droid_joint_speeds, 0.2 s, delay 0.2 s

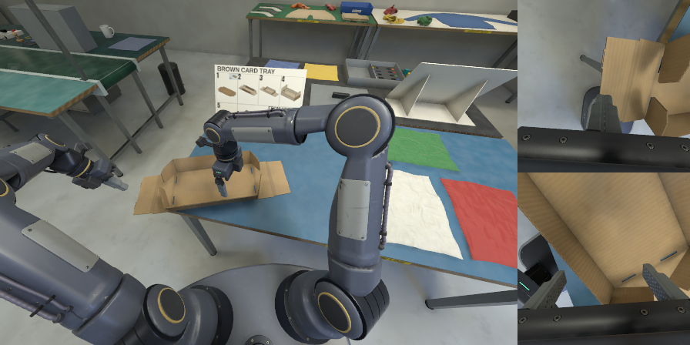R joints -22 43 22 87 -31 71 -7, 435 37 102, -2 0 -100, 89 -45 -2, 108. L joints 29 31 -4 75 6 72 -30, 479 428 70, 7 -37 -93, 8 -93 37, 0. Torso joints 397. Base. Camera 48 -8 624, 62 -8 -78, -13 -99 0

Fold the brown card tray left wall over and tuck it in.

[0.04, 0.18, 0.21, -0.12, -0.15, 0.12, -0.45, 0.02, 0.15, 0.29, 0.05, -0.31, 0.09, 0.25, -0.19, 1.00, 0.002, 0.000, 0.000, 0.00]
